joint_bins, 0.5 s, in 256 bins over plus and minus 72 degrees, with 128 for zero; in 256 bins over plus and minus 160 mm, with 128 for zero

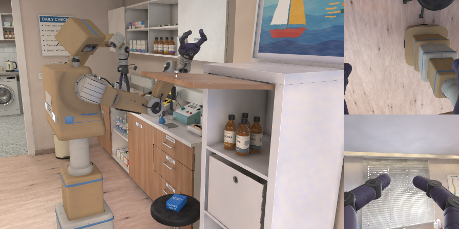R joints 65 -8 0 88 61 37 17, 380 -473 1603, -25 -78 58, -97 24 -10, 28, tips 0 -22 146, 0 22 147. L joints 143 34 -118 107 -84 41 -116, 352 281 1284, 0 0 -100, 0 -100 0, 126, tips 0 75 146, 0 -74 147. Torso joints 662. Camera -287 -1518 1578, 46 85 -24, 88 -48 0

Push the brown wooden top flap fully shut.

163 128 167 93 140 159 148 56 128 128 128 128 128 128 128 128 128 128 128 128 128 255 128 128 128 128 128 128 128
